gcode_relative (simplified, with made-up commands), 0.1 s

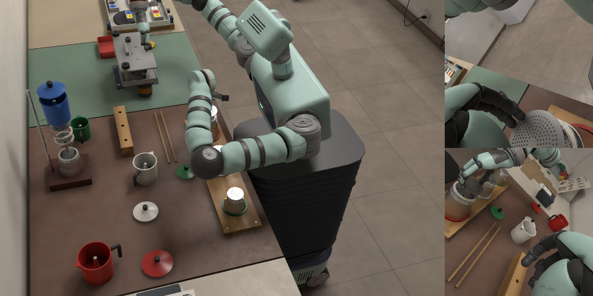R 468 -335 256, 0 0 -100, 10 100 0, 40, tips 13 4 97, 13 75 97, 6 37 62. L 311 -86 140, 0 0 -100, 35 94 1, 54, tips 12 -5 104, 18 -71 105, 3 -73 105. Base. Camera 655 1101 1177, -23 -67 -70, -96 28 4

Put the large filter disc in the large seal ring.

T1 G91 G1 X0.0 Y0.0 Z0.0 A0.0 B0.0 C0.0 S39.3
T2 G91 G1 X-0.7 Y-0.9 Z-5.2 A0.0 B0.0 C0.0 S39.1
